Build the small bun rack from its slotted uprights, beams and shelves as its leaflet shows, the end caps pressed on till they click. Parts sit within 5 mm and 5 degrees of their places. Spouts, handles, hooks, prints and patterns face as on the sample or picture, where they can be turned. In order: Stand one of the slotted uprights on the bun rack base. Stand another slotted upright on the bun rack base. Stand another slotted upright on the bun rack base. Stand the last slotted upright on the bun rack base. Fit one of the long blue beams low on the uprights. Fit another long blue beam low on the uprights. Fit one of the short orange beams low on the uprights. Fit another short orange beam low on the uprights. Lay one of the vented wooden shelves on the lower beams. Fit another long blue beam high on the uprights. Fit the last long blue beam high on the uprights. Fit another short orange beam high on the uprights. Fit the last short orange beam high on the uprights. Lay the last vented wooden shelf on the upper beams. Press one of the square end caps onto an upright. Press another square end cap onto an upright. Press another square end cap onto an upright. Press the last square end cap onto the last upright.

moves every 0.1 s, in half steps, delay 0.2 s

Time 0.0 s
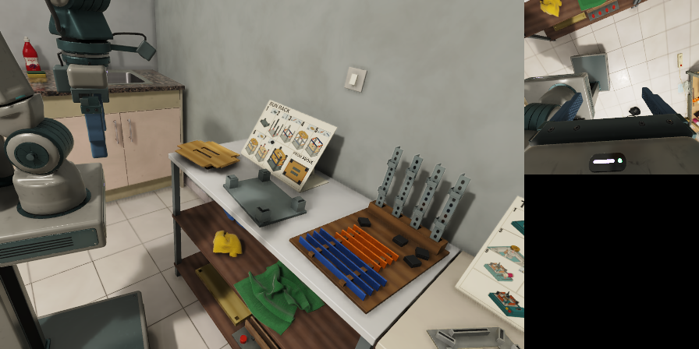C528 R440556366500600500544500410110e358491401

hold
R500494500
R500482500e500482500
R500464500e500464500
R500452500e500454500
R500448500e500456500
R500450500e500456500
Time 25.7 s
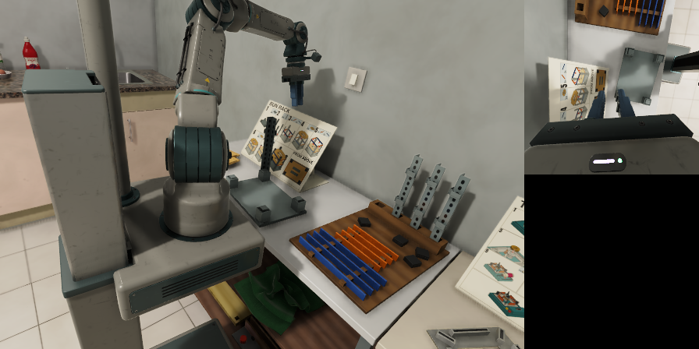C528 R547565508520597485440500420024e474501454

R602486452500462500500
R602488452500464500500
R600490453500464500500
R602492452500462498500
R602494452502462498500
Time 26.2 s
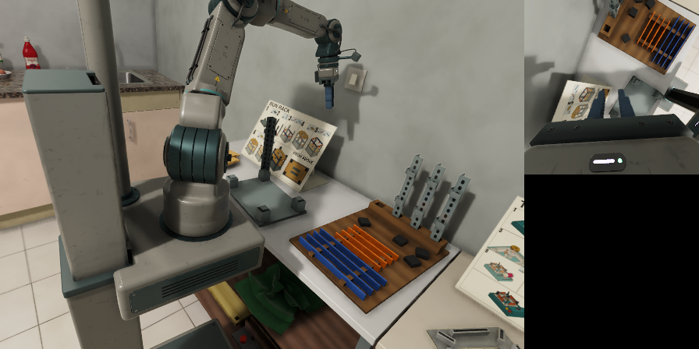C528 R573561496523597492470499405024e490496449

R602496452502462500500e567504481
R602500452500464500500
R602504452500462500500
R600504453500462498500
R601506450500462498500
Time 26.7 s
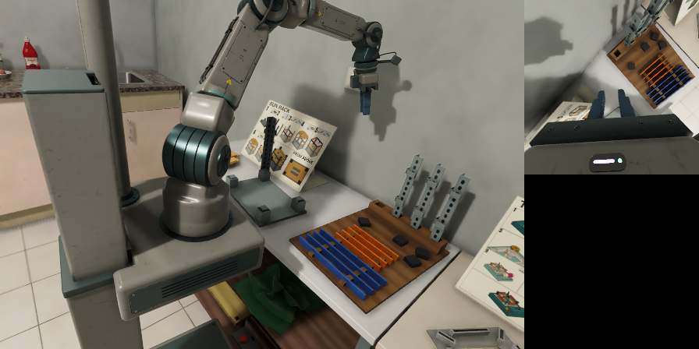C528 R600560484525597501503500400024e509498443

R600512455500464500500
R600520455502464500500
R596530455502464500500
R589540457500464498500
R569550468500468498500
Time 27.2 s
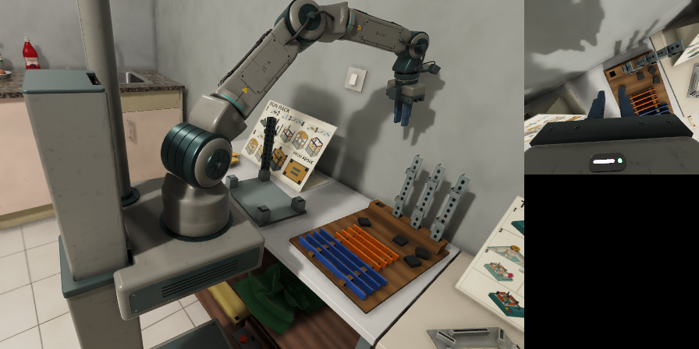C528 R626564472523597509536500407024e532506435

R547554479500474500500
R523548491502482500500
R509538496502488500500
R502520500
R500506500
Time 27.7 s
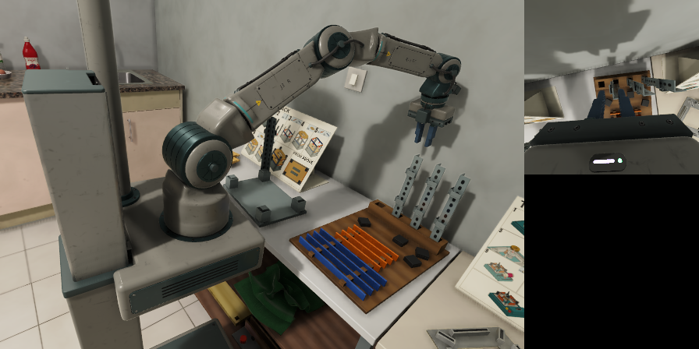C528 R640577465521597515558501418024e543514431

hold
R498500500
hold
hold
hold
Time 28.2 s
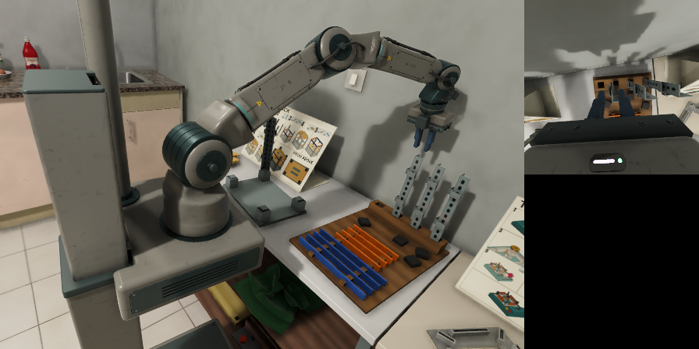C528 R640578466521597515558501419024e543515431

R500512500
R500526500
R498536500e497508513
R500534500
R500532500
R500528500
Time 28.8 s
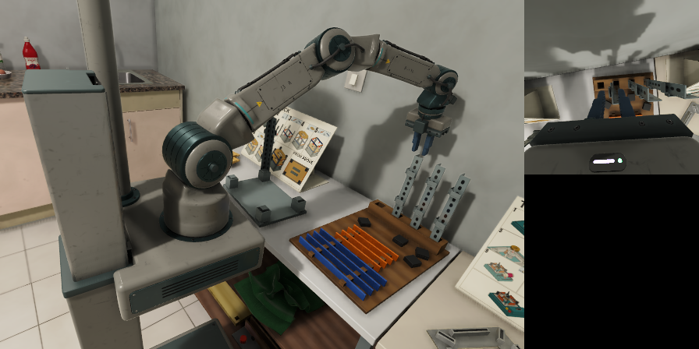C528 R640583466521597515558501419024e543516433

R500522498
R498514500
R500506500
hold
R500500500500500500476
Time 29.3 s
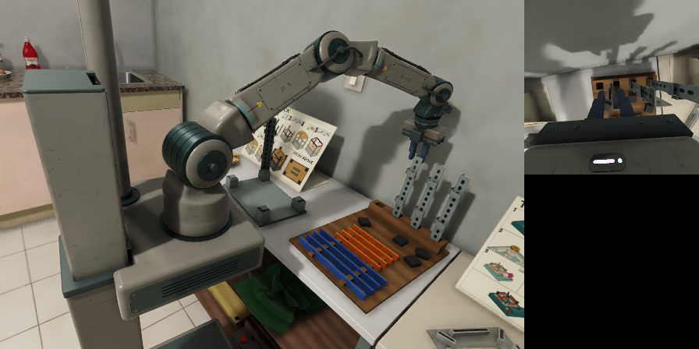C528 R640589466521597515558501418024e543517433

R500500500
hold
hold
hold
hold
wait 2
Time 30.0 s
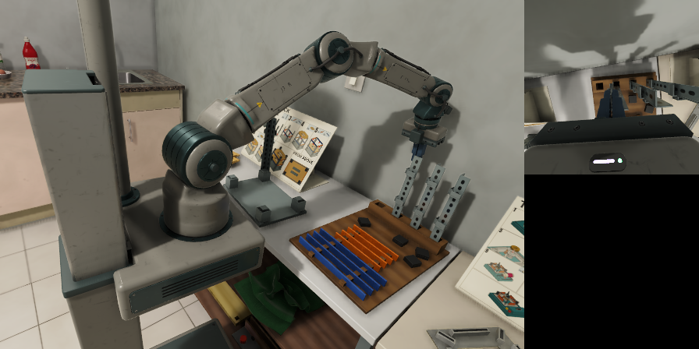C528 R640589466521597515558501418002e543517433

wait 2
R500482500
R500464500
R500444500
R498434498
R487428505
R470432513
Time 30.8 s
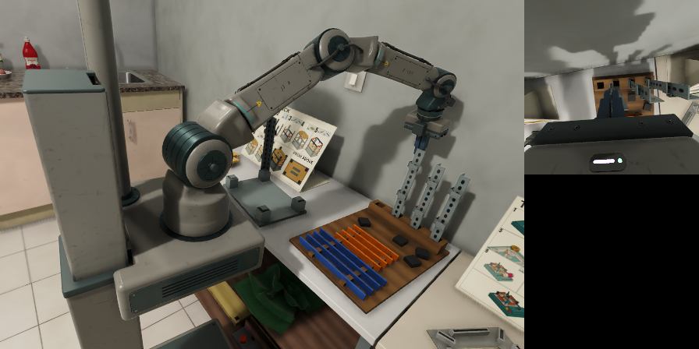C528 R640577466521597515558501418002e543515432

R443440527
R419454539
R404468547
R400478549500502500500e415448522
R400488549
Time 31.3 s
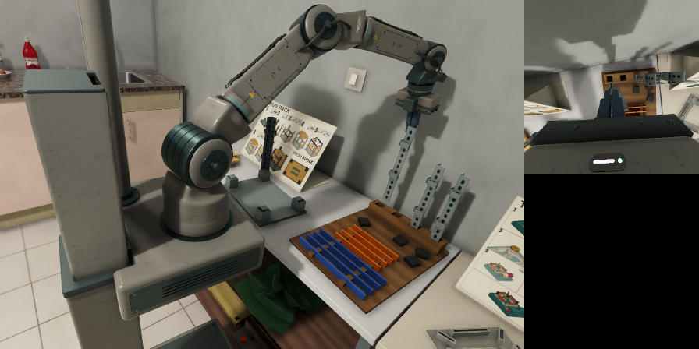C528 R624565473521597516558500418002e529502434

R399492550
R399496550
R398496548
R398498548
R396500546
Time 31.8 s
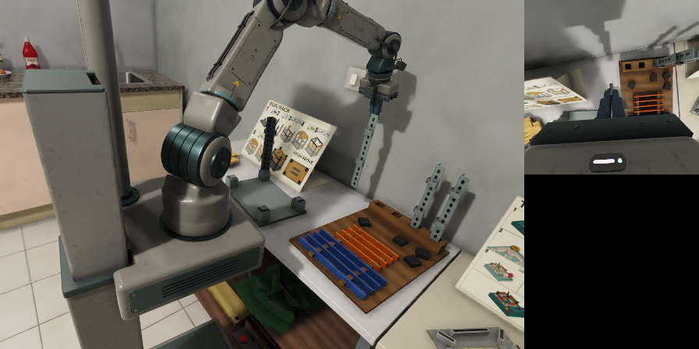C528 R598564486522596515557500418002e508491436

R395500544498502500500
R395500542e434482499
R396500540e437484494
R394500539e442484489
R393498533e445484484
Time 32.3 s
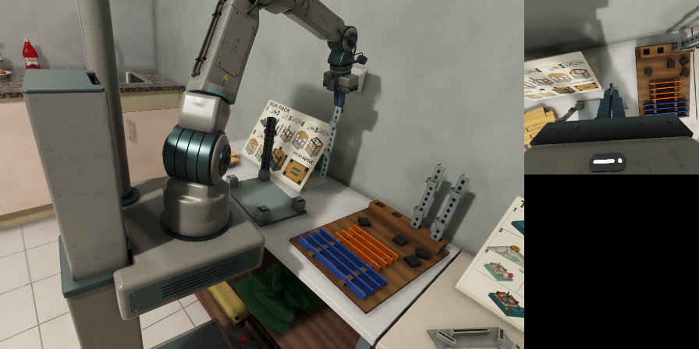C528 R568564498522597514556499417002e491486435

R392498531e447484483
R392498529500502502500e448486481
R391498525
R389498519
R388498513500500500500
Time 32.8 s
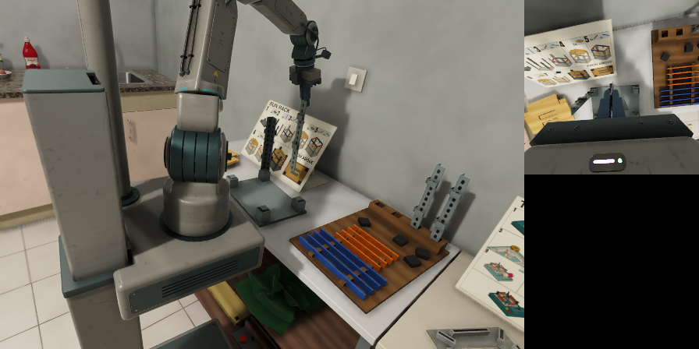C528 R539563506521597514555500417002e477482430

R389496509
R388498505
R388500497
R389504490
R392510484e470492466
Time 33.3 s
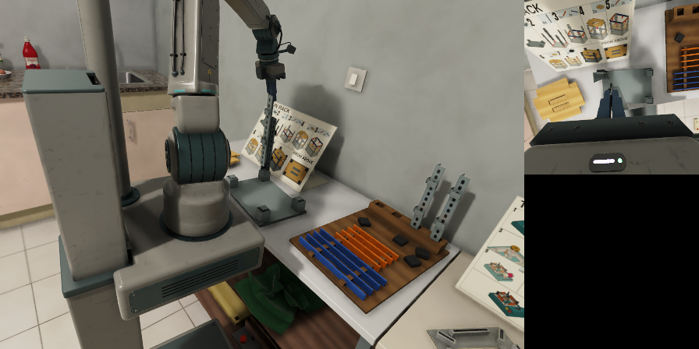C528 R510563507522597514555500416002e468478421

R399520480
R421532479
R449538483
R477536491
R491530496
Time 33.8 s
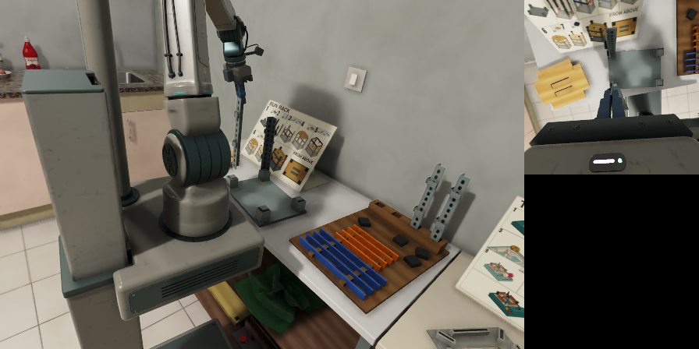C528 R490570502522597514555500416002e462477414

R498518498
hold
hold
hold
hold
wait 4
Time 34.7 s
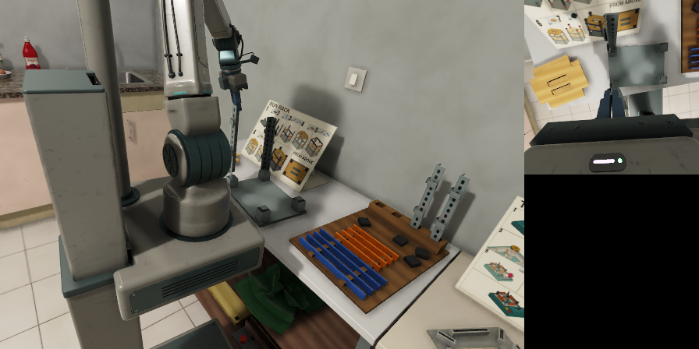C528 R489574502522597514555500416002e461477416

R500506500
R500512502
R500516502
R500516502
R500516500
R500514498
R502512498
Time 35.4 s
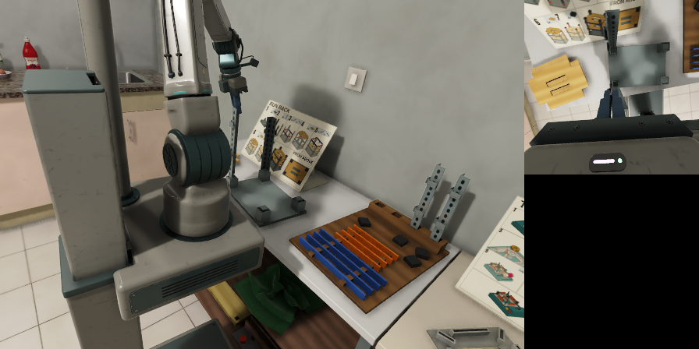C528 R489577502521597514555500416002e460478418

R500508500
R500504500
hold
hold
hold
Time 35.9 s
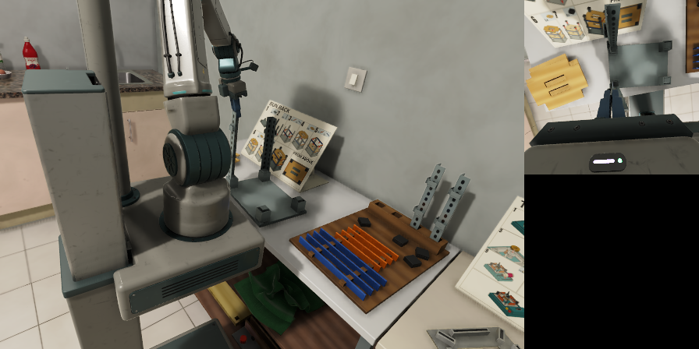C528 R489580502521597514555500416002e459479419

hold
R500512498500502498500
R498528498
R498536498
R498534498
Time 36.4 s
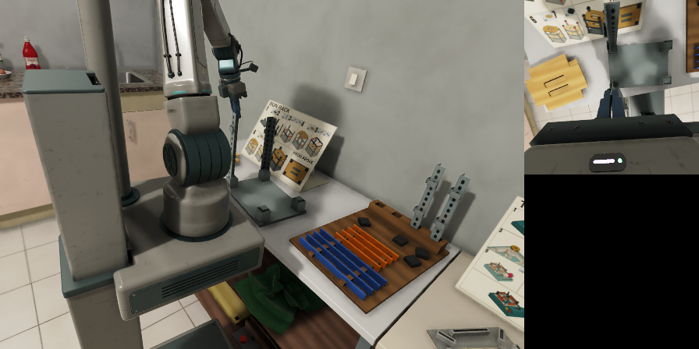C528 R489583502522596514554500416002e458480420

R500526498
R500516498
R500508500
hold
hold
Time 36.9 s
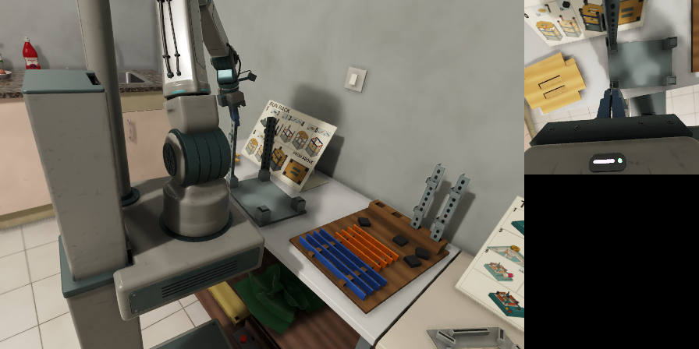C528 R489588502522596514554500416002e457481423

R500504498500500500521
hold
hold
hold
hold
hold
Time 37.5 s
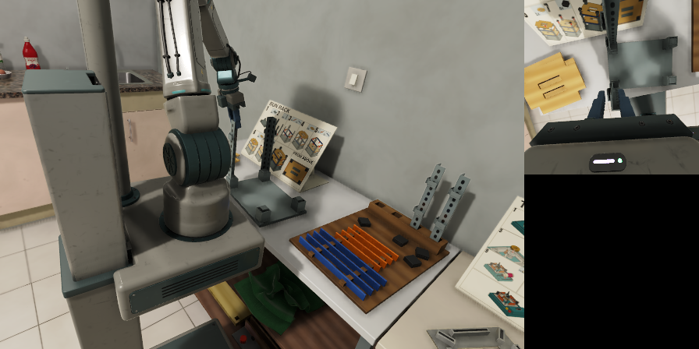C528 R489589502522596514554500416023e457481423

R500478500
R502454502
R511438504
R527436508
R555446516
R583456524e521504520
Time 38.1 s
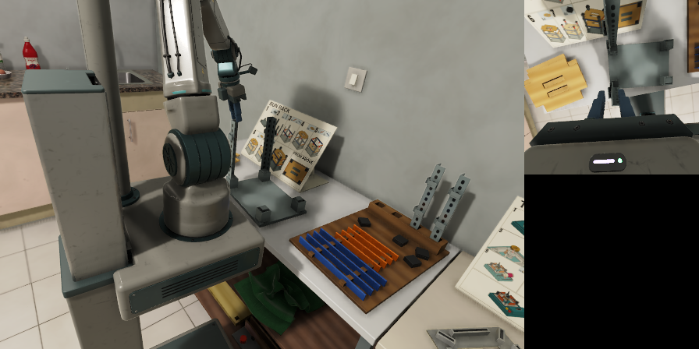C528 R491577503522596514554500416023e460479419

R604474525
R612486522
R615496511
R615500500
R615502490
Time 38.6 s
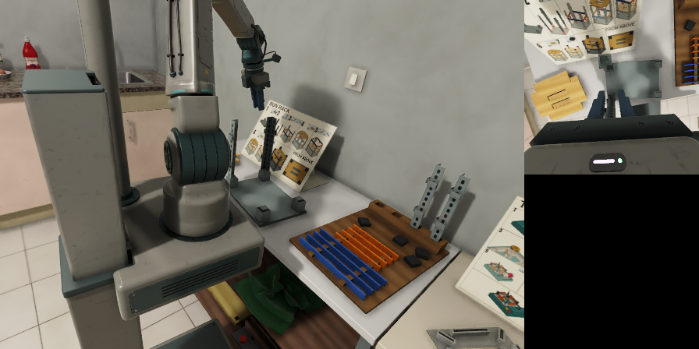C528 R514571508522597514554500416023e468481426

R614502480
R612498470
R608496463500502500500
R608494459
R607494455e545508508
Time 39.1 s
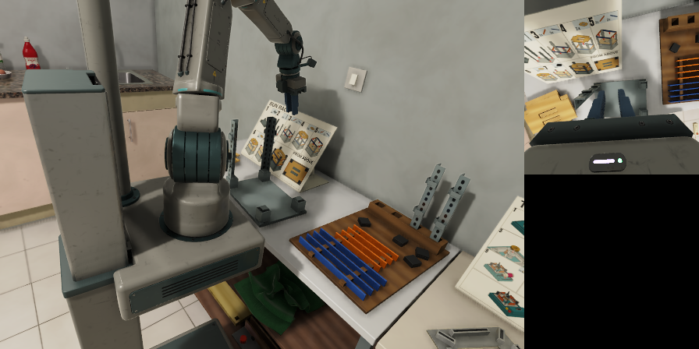C528 R546571503522597514554500416023e480483431

R606490453e546508504
R603490450e549506501
R603488448502498498500e551508499
R603488448e553510498
R603488448e555512500
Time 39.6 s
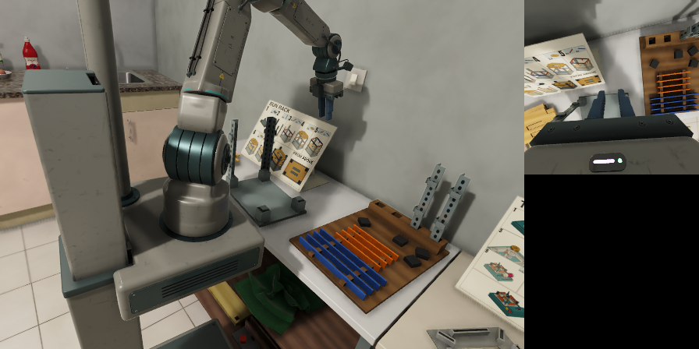C528 R571569492522597514554500416023e493485432

R603488446502498498500e559514499
R603490446
R603488446
R603490446
R603492446502498498500
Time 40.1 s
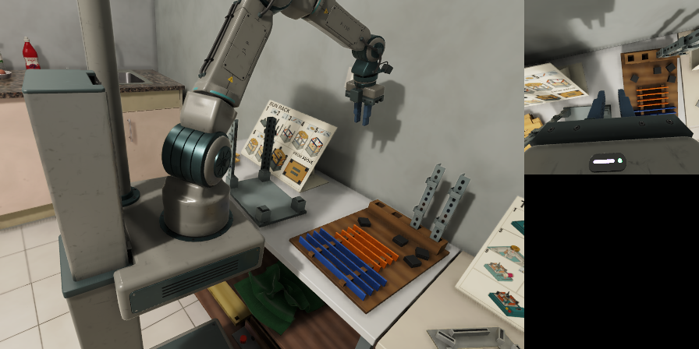C528 R598566478523596515556500417023e509489432

R603494446
R602496444
R603502446502498498500
R603506448
R603516448
